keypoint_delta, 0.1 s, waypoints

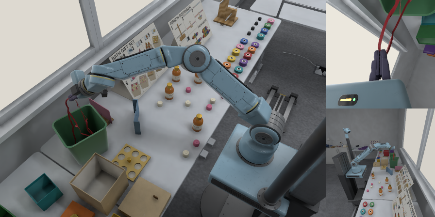R -351 712 662, -76 65 8, 34 50 -80, 0. Base. Camera 1093, 0 76 65, 100 -1 0

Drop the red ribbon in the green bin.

R469569504556555491557545498
